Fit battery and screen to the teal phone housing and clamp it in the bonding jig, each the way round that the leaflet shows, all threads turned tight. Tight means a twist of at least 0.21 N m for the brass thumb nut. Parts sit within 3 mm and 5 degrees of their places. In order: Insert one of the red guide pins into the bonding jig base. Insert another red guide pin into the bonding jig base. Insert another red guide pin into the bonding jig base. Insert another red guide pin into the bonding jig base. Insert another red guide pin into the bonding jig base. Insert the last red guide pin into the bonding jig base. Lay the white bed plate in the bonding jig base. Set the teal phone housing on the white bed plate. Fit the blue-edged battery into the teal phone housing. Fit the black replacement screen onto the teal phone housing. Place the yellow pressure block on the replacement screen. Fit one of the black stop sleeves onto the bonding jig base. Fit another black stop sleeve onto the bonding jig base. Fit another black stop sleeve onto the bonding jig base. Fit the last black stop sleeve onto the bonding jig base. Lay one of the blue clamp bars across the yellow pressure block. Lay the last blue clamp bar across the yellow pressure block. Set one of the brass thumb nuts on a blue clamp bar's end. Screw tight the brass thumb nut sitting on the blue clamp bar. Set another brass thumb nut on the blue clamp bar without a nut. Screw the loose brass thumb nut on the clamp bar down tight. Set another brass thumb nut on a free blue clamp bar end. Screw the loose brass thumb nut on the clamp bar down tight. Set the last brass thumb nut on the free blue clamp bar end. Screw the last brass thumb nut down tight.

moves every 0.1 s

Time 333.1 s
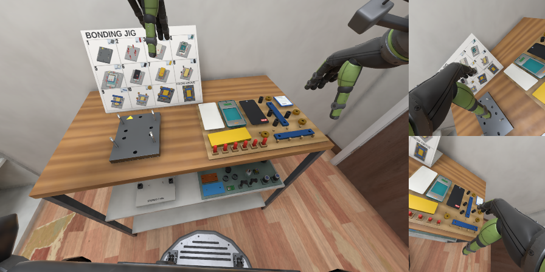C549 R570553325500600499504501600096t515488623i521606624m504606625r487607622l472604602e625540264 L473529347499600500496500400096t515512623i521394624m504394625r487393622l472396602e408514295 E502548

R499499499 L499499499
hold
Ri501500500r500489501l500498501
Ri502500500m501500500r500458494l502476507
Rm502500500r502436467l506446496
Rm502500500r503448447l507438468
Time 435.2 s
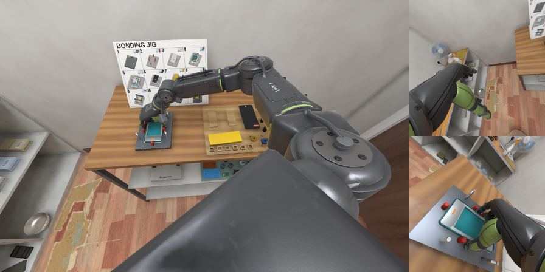C556 R443639354500600508400501493057t515497624i515593626m506545563r490543556l478542550e537567345 L369526253500600500559500419096t515512623i521394624m504394625r487393622l472396602e379531179 E463556

Ri500502500
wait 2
R501494499
R501486499i500502500m500499503r500498502l500499502
R501477500m500500506r500499504l500498505
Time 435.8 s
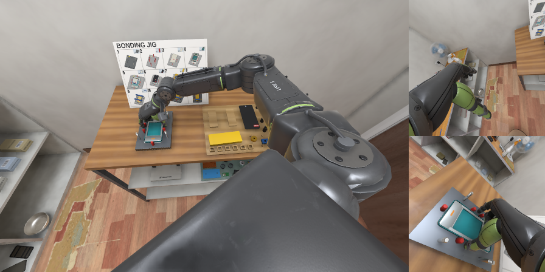C557 R443635354500600508400501493058t515497624i515596626m506544565r490542557l478541551e538565346 L369526253500600499559500419096t515512623i521394624m504394625r487393622l472396602e380531179 E463556

R502472500m500500506r500498507l500499504
R501472500m500500506l501499506
R501477499m500499505r500500504
R501485499m500499504r500500502l501499504
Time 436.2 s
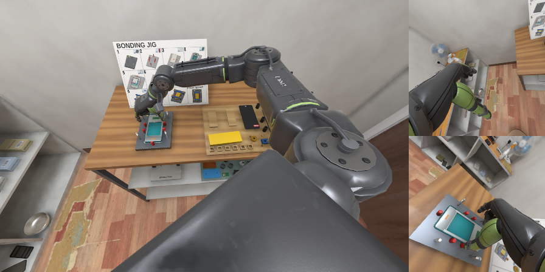C556 R443625354500600508400501493058t515497624i515596626m506544571r490541563l479540557e539561346 L369526253500600500559500419096t515512623i521394624m504394625r487393622l472396602e379531179 E463556

Rm500500503r500500502l500500502
R501498500
Rr500500502l500500501
Rr500499501
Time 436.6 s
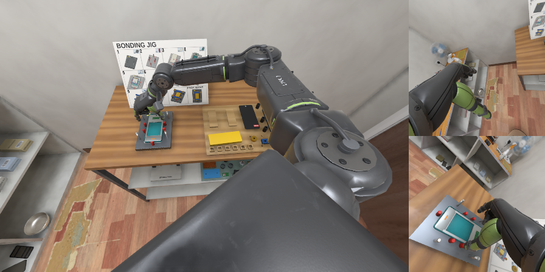C557 R443624354500600508400501493058t515497624i515596626m506544574r490541565l478539559e540560346 L369526253500600500559500419096t515512623i521394624m504394625r487393622l472396602e379531179 E463556

Rr500499501 B500496500
B500484499
B500470499
R506499503500500501500 B501463499
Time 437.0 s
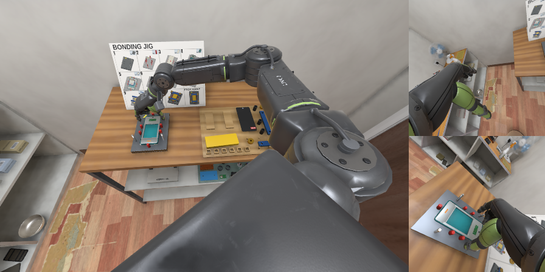C556 R444624355500600508400501493058t515497624i515596626m506544574r490540566l479539560e540560347 L370527254500600500559500419096t515512623i521394624m504394625r487393622l472396602e380531180 E464556

B501468499
B501483499
hold
hold
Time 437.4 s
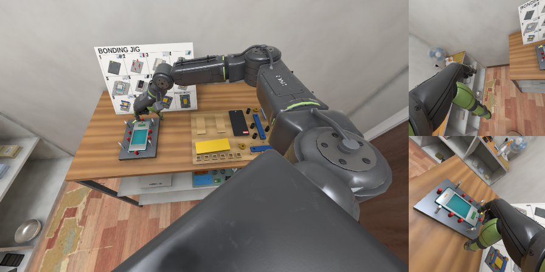C557 R441624353499600508400500493058t515497624i515596626m506544574r490540566l479539560e537560345 L368526252499600499559500419096t515512623i521394624m504394625r487393622l472396602e378531177 E463556

hold
hold
hold
hold
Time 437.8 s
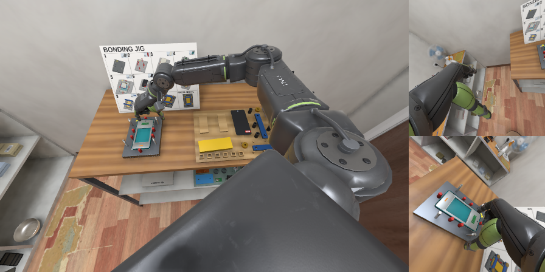C556 R443624354500600508400500493058t515497624i515596626m506544574r490540566l479539560e540560347 L370526253500600500559500419096t515512623i521394624m504394625r487393622l472396602e380531179 E463556

hold
hold
hold
R512499501t500503500i500498500
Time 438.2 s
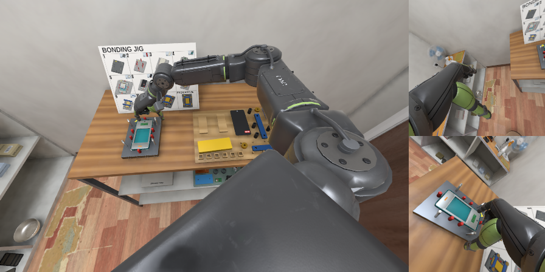C556 R443624354500600508400500492058t515497624i515596626m506544574r490540566l479539560e540560347 L369526253500600500559500419096t515512623i521394624m504394625r487393622l472396602e380531179 E463556

R527500505t500505500i500490500
R541501508
R549502509499500500500t500505500i500498499
R553502510t500505500i500498500
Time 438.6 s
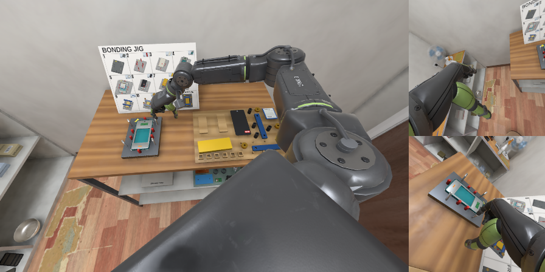C557 R461625357500600508400500493048t515503624i515589625m506544574r490540566l479539560e554560345 L369526253499600499559500419096t515512623i521394624m504394625r487393622l472396602e379531179 E463556

R554502510499500500500t500501500i500501500e546496489
R554502510498499500500t500508500i500490500m500500499r500500499l500500499e543495487
R554502510t500501500i500501500m500499500r499500500l501500500
R554502510t500512500i501490500m500500499r500500499l500500499
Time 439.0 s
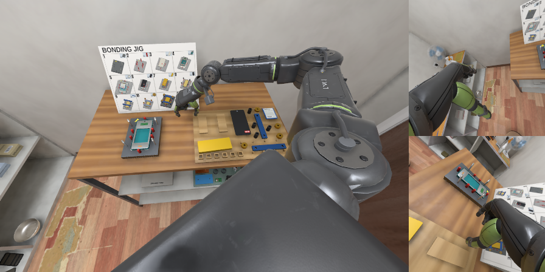C556 R484626362499600506400500492041t515508625i515585626m506543574r490540566l479539559e574559339 L369526253500600500559500419096t515512623i521394624m504394625r487393622l472396602e379531179 E463556

R555502510499500500500t500499500i500504500m500500501r500500501l501500500
R555502510t500498500
R554502510499500499500
R554502510499500499500
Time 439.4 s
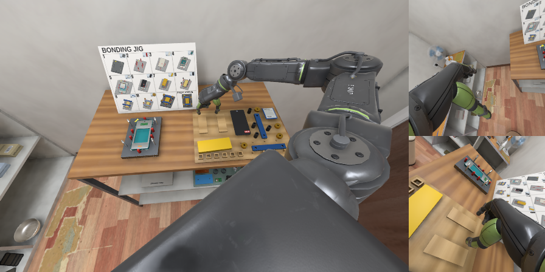C556 R507627366500600505400500492043t515507625i515587626m506544575r490540566l479539559e589557330 L369526253499600499559500419096t515512623i521394624m504394625r487393622l472396602e379531179 E463556

R554502509499499500500
R554502510499499500500
R554502510
R554502510499500500500
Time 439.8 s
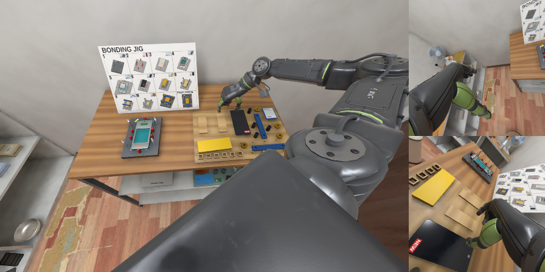C556 R531628370500600504400500492043t515507625i515587626m506544575r490540566l479539559e598554322 L369526253499600499559500419096t515512623i521394624m504394625r487393622l472396602e379531179 E463556

R554502509499500500500
R553502510
R553502510499500499500
R554502510
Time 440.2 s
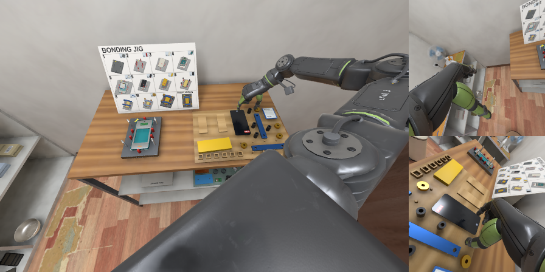C556 R554629375500600502400500492043t515507625i515587626m506544575r490540566l479539559e603551317 L369526253499600499559500419096t515512623i521394624m504394625r487393622l472396602e379531179 E463556

R553503509499499500500
R551504509499499500500
R548506509
R540508507
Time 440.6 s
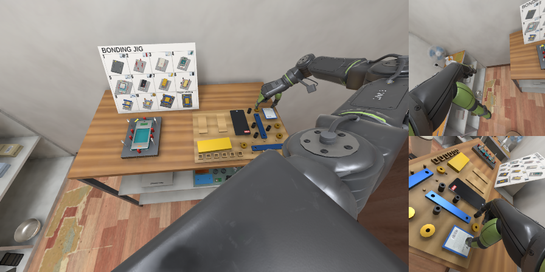C556 R576631379499600501400499491043t515507625i515587626m506544575r490540566l479539559e602552317 L369526253499600499559500419096t515512623i521394624m504394625r487393622l472396602e379531179 E463556

R530510505
R518511503
R508511501
R502507500
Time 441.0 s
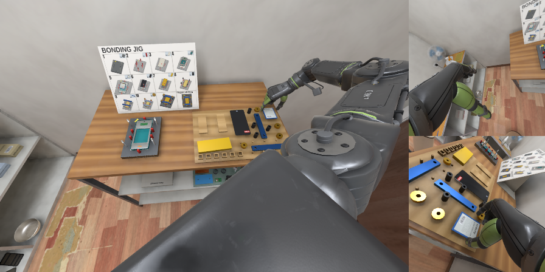C557 R583636380500600501400500491043t515507625i515587626m506544575r490540566l479539559e599555320 L369526253499600499559500419096t515512623i521394624m504394625r487393622l472396602e379531179 E463556

hold
hold
hold
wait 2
R498499498
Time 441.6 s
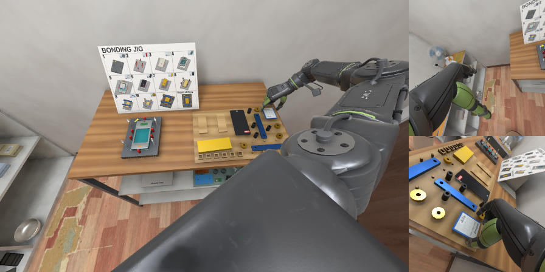C556 R583636380500600501400500491043t515507625i515587626m506544575r490540566l479539559e599556321 L369526253499600499559500419096t515512623i521394624m504394625r487393622l472396602e379531179 E463556

hold
hold
hold
R502504500499501500500
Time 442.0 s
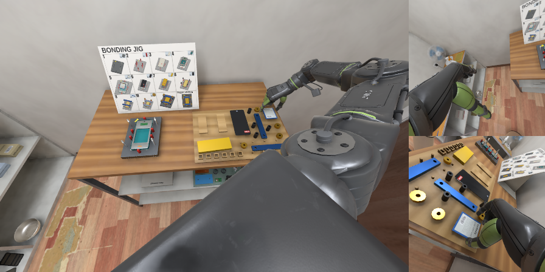C556 R583637380500600501400500491043t515507625i515587626m506544575r490540566l479539559e599555321 L369526253499600499559500419096t515512623i521394624m504394625r487393622l472396602e379531179 E463556

R503508501
R501510500
R500508499
R500504499
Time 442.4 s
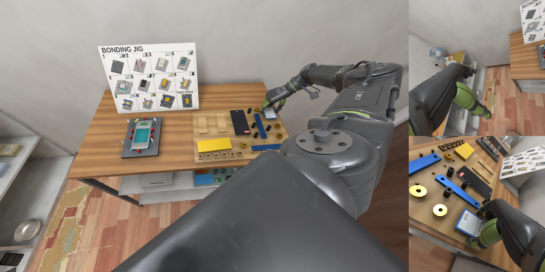C557 R584641380500600500400500492043t515507625i515587626m506544575r490540566l479539559e597558322 L369526253499600499559500419096t515512623i521394624m504394625r487393622l472396602e379531179 E463556

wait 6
R500498500
hold
hold
hold
Rt500504500i500497500
hold
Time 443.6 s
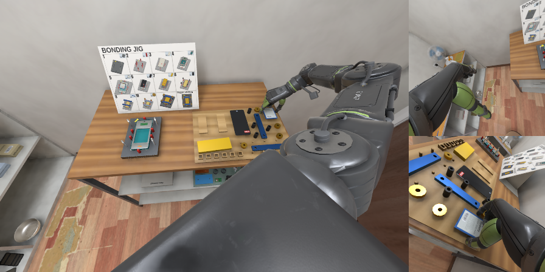C557 R584641380500600500400500492043t515507625i515587626m506544575r490540566l479539559e597558323 L369526253499600499559500419096t515512623i521394624m504394625r487393622l472396602e379531179 E463556

Ri500496500
Rt500503500i500496500
Rt500503500i500496500
Rt500503500i500496500
Rt500501500i500498500m500500499
Rt500505499i500494499m500500498r500500498l500500499
Rt501509499i501491499m500500497r500500497l500500497
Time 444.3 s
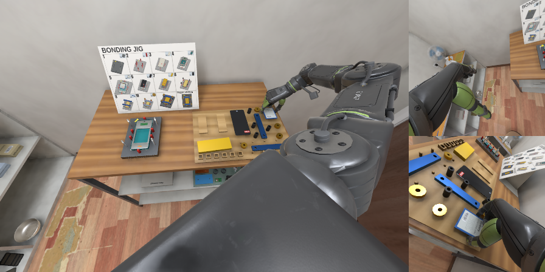C557 R584641380500600500400500492036t515511625i515581626m506544574r490540566l479539559e597558323 L369526253499600499559500419096t515512623i521394624m504394625r487393622l472396602e379531179 E463556

Rm500500497
R499493499t501512499i501490499m500500497r500500497
R498483498m500500497r500500497l501500498
R488478496501500500500t500511499i501489499m500500497l501501498
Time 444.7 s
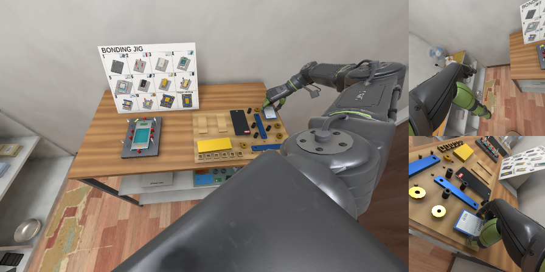C557 R583638380500600500400500492035t516512624i515581625m506544570r490540562l479539556e598556321 L369526253499600499559500419096t515512623i521394624m504394625r487393622l472396602e379531179 E463556

R471480492502500500500m500500497r500500497l501501498
R456485488502500500500m500500497r500500497l500500498
R450489486503500500500
R448492486503500500500m500500497r500501497l500500498
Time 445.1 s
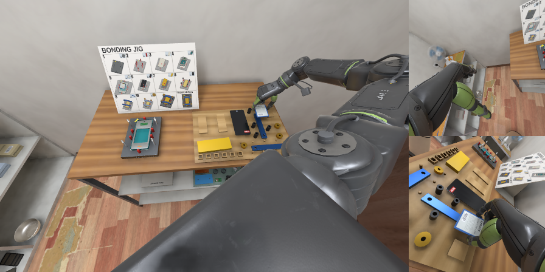C556 R570632377500600502400501491035t515512624i515581625m506544567r490540559l479540554e603551316 L369526253499600499559500419096t515512623i521394624m504394625r487393622l472396602e379531179 E463556

R447495486503500501500
R447496486503500501500
R447496486503500501500m500501498r499501499l500501499
R447496486503500501500
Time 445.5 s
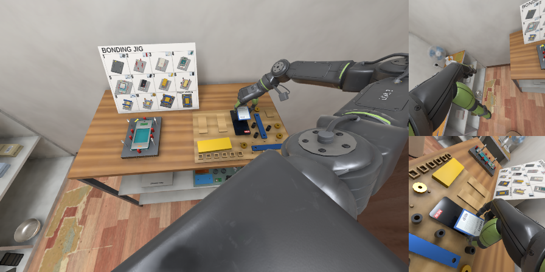C556 R544631371500600508400501492035t515512624i515581625m506544564r490541557l479540552e603551316 L369526253499600499559500419096t515512623i521394624m504394625r487393622l472396602e379531179 E463556

R447496486503500501500
R447497485503500501500t501511499r500502499l500501499
R447496486503500501500
R448496486503500500500
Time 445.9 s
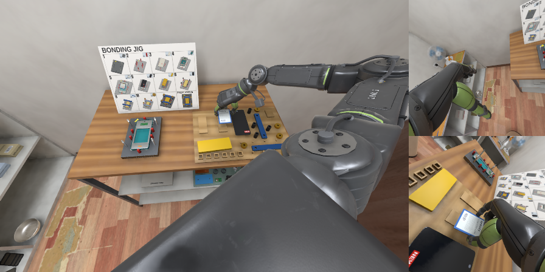C556 R521630366499599512400500491035t515512624i515581625m506545563r490543556l478542551e599555322 L369526253499600499559500419096t515512623i521394624m504394625r487393622l472396602e379531179 E463556

R448496486503501500500
R448496486503501501500e476509521
R448496486503500501500e472509522
R448496486503500501500
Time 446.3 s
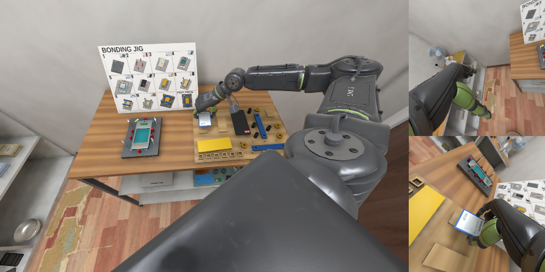C556 R498628360498599517400500491035t515512624i515581625m506545563r490543556l478542551e588559330 L369526253499600499559500419096t515512623i521394624m504394625r487393622l472396602e379531179 E463556

R448497485503501500500
R448496486503501500500
R448496486503500501500
R449496486503500501500
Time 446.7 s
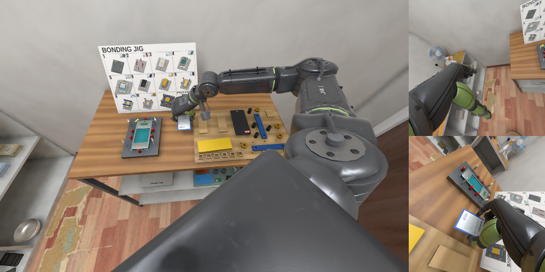C557 R478628355499598520400500492035t515512624i515581625m506545563r490543556l478542551e572565339 L369526253499600499559500419096t515512623i521394624m504394625r487393622l472396602e379531179 E463556

R449496486503500501500
R448496486504500501500
R448497486
R450498487503500500500e449506505
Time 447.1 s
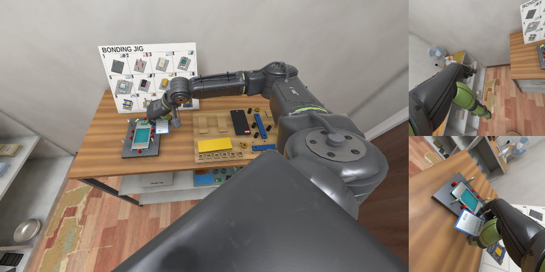C557 R455627350498597525400500491035t515512624i515581625m506545563r490543556l478542551e551571344 L369526253499600499559500419096t515512623i521394624m504394625r487393622l472396602e379531179 E463556

R453500487503501501500e451506501
R458502488503500501500e457507498
R467506490502500501500e464507496
R478508494e476508495
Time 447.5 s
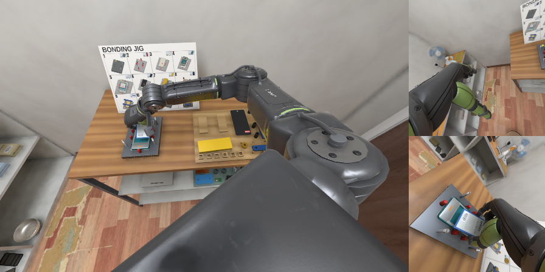C556 R433628345498596528400500492035t515512624i515581625m506545563r490543556l478542551e533573343 L369526253500600499559500419096t515512623i521394624m504394625r487393622l472396602e380531179 E463556

R490511497e488507496
R499510499e496504498
R502504500e499503499
hold
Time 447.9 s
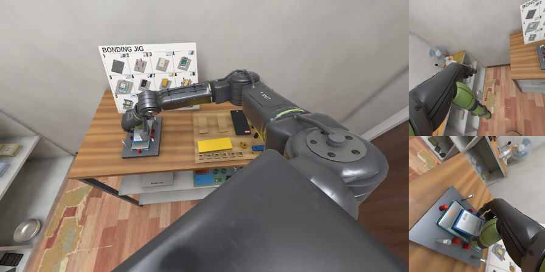C556 R430632344497596529400499492035t515512624i515581625m506545563r490543556l478542551e530575342 L369526253499600500559500419096t515512623i521394624m504394625r487393622l472396602e380531179 E463556

hold
hold
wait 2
R503499500
hold
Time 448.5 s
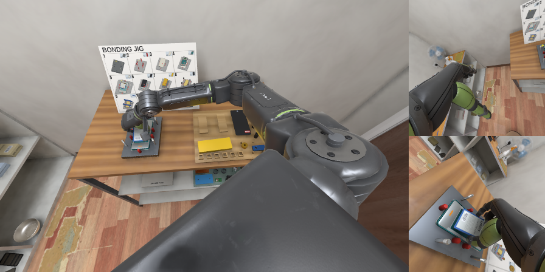C556 R430632344497596529400499492035t515512624i515581625m506545563r490543556l478542551e530576342 L369526253500600500559500419096t515512623i521394624m504394625r487393622l472396602e380531179 E463556

R502499500
R501499500
hold
R501499500
R502501501495501499500
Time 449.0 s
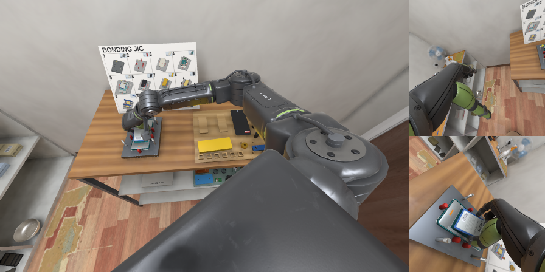C556 R431632344497596529400499492035t515512624i515581625m506545563r490543556l478542551e530576342 L369526253500600500559500419096t515512623i521394624m504394625r487393622l472396602e380531179 E463556

R502503503490501498500
R501503503492501499500
R501503501
R501502499499500500500
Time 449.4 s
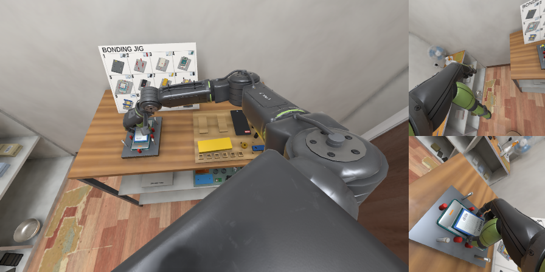C557 R431634345499598519400500494035t515512624i515581625m506545563r490543556l478542551e530576342 L369526253500600499559500419096t515512623i521394624m504394625r487393622l472396602e380531179 E463556

R502501498
R502500498
R502499498
R501500498
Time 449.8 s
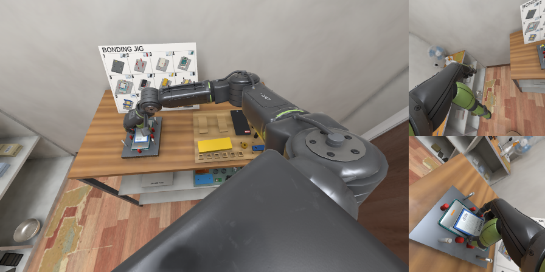C556 R431635344499598518400500493035t515512624i515581625m506545563r490543556l478542551e530576342 L369526253500600500559500419096t515512623i521394624m504394625r487393622l472396602e380531179 E463556

hold
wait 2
Rt501506500i500494500
Rt500501500i500499500
Rt500498500i500502500
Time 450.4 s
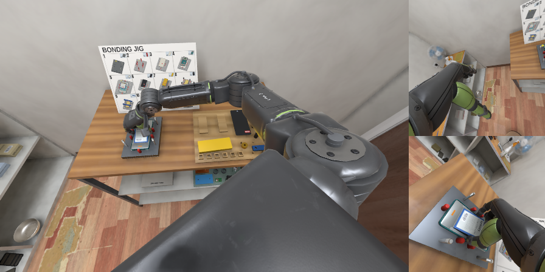C556 R431635344499598519400500493036t515512624i515581625m506545563r490543556l478542551e530576342 L369526253500600500559500419096t515512623i521394624m504394625r487393622l472396602e380531179 E463556

Rt500496500i500504500
Rt500494500i500506500m500499502r500499502l500499501
Rm500499506r500498504l500498504
Rt500497500m500498507r500499503l500499503
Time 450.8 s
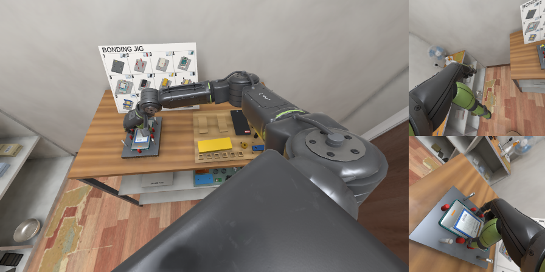C556 R431635344499598519400500493043t515507624i515586626m506544564r490542557l478541551e530576342 L369526253500600500559500419096t515512623i521394624m504394625r487393622l472396602e380531179 E463556

Rm500499507r500499506l501499505
Rm500500506r500499505
Rt500501500r500500504l500500503
R502496500r500500502l500500502
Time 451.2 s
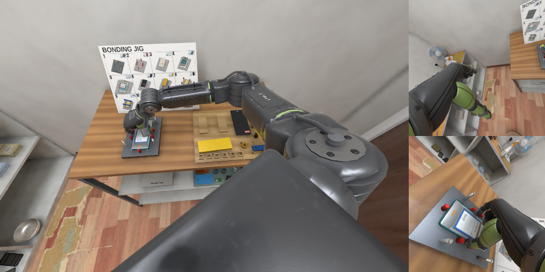C556 R431635344499598519400500493045t515506624i515588625m506543573r490540564l478540557e530576342 L369526253500600500559500419096t515512623i521394624m504394625r487393622l472396602e380531179 E463556

R502489500499500500500r500500502l500500502
R501483500496500500500
R501479501491499500500
R500479502489499500500r500500501
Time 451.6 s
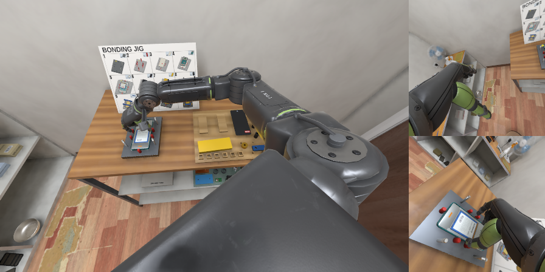C556 R431630344499599514400500493044t515506624i515588625m506543574r490540565l478540559e530574343 L369526253500600500559500419096t515512623i521394624m504394625r487393622l472396602e380531179 E463556

R500482501490500500500l501499501
R501486500492500500500
R501492500
hold
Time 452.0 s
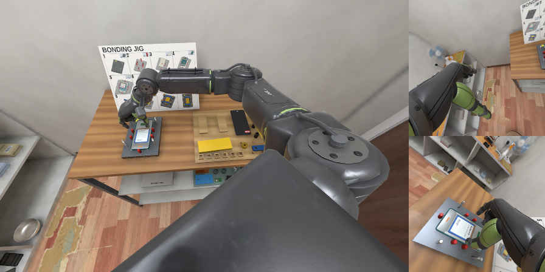C557 R431624344499600501400499493044t515506624i515588625m506543574r490540566l479539560e530572343 L369526253500600499559500419096t515512623i521394624m504394625r487393622l472396602e380531179 E463556

hold
hold
hold
B501506495
B503518487
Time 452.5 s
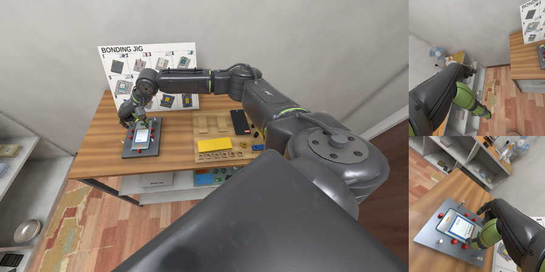C557 R430624344499600501400499493044t515506624i515588625m506543574r490540566l479539560e528572343 L369526253499600499559500419096t515512623i521394624m504394625r487393622l472396602e379531178 E463556

B506532478
B509543471
B510549466
B511550465
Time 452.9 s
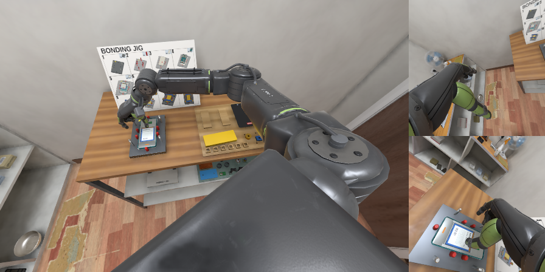C556 R430624344500600501400500493044t515506624i515588625m506543574r490540566l479539560e530572345 L369527253500600500559500419096t515512623i521394624m504394625r487393622l472396602e383531179 E463556

B510547467
B508539473
B505527480
B503514490
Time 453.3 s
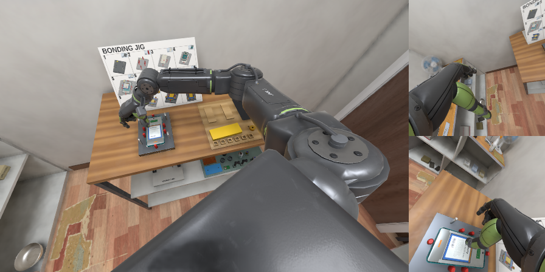C556 R432624345500600501400500493044t515506624i515588625m506543574r490540566l479539560e532572344 L370527253500600500559500419096t515512623i521394624m504394625r487393622l472396602e381531180 E463556

hold
hold
hold
hold
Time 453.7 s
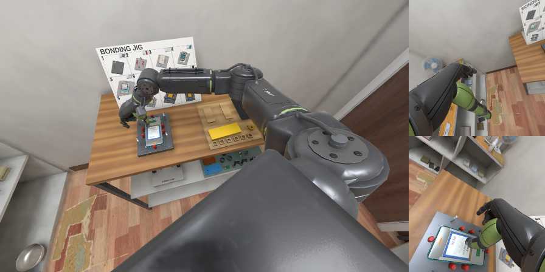C557 R431624344499600501400499493044t515506624i515588625m506543574r490540566l479539560e529572343 L370526253499600499559500419096t515512623i521394624m504394625r487393622l472396602e379531179 E463556

hold
hold
hold
hold
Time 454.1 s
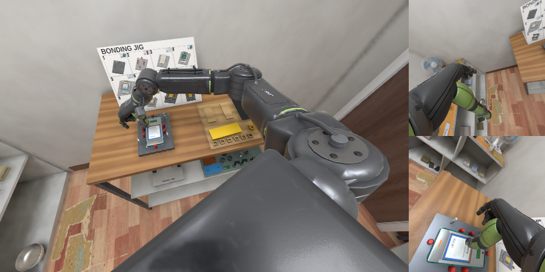C556 R431624344499600501400500493044t515506624i515588625m506543574r490540566l479539560e530572343 L369526253500600500559500419096t515512623i521394624m504394625r487393622l472396602e380531179 E463556

R504499501t500498500i500501500 L503498500
R512500504t500492500i500508500
R523500508
R536501513500499500500
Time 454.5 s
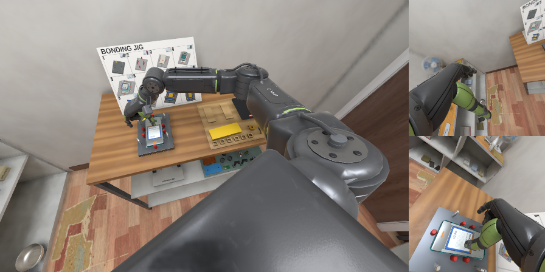C556 R437624347499600501400499493055t515499624i515595626m506543574r490540566l479539560e534572344 L369526253500600500559500419096t515512623i521394624m504394625r487393622l472396602e380531179 E463556

R545502516500498500500i500501500
R551503518500497500500
R552502519500497500500
R551502519499498500500e542493495
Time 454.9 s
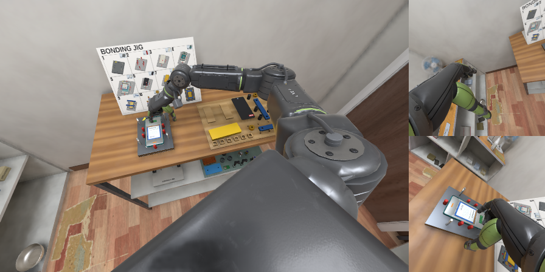C557 R458625354499600501401499489056t515499624i515595626m506543574r490540566l479539560e553572343 L369526253500600500559500419096t515512623i521394624m504394625r487393622l472396602e379531179 E463556

R551502519499498500500
R551503519500497500500
R551503519500497499500
R551502519500498499500
